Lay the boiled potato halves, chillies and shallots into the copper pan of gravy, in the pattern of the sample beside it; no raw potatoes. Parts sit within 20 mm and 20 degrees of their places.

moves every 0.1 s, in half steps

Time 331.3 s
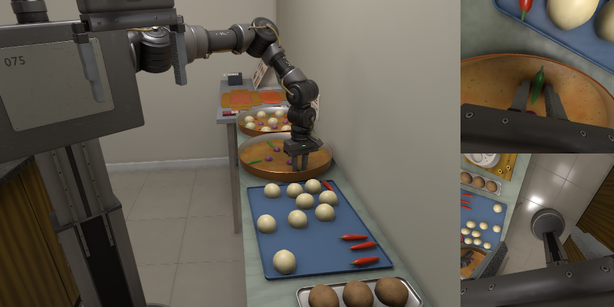C525 R467524362500600500419500441110e396448373 L554641503500600500404500470026e522524529

hold
hold
hold
L500486500
L500470498
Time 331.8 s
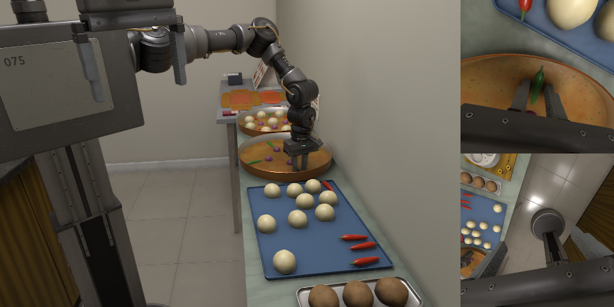C525 R467524362500600500419500441110e396448373 L554640503500600500404500470026e522524529

L501446484500502500500
L504432464500506498496
L509432426500518496500
L513444393500532494500
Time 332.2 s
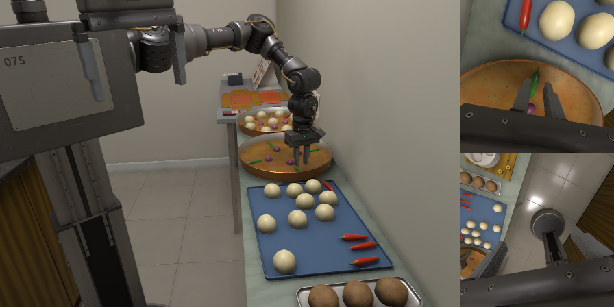C525 R467524362500600500419500441110e396448373 L554630499501600500404501473022e521522532

L516464367501546492500
L521480361501556490500
L521492357501564486500
L521498357503568484500e548528411
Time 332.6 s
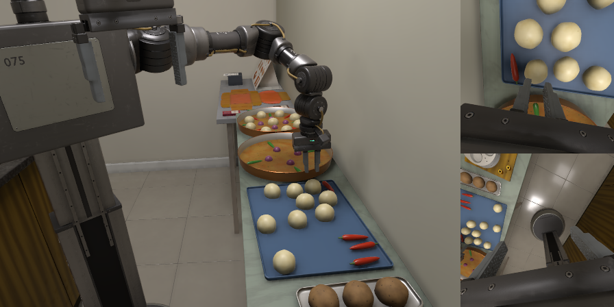C525 R467524361500600500419500441110e396448374 L558624474506600499400506504022e528527520

L519500359505572484500e547522399
L519500357507576482500
L519502357509578483500
L519506357511576483500
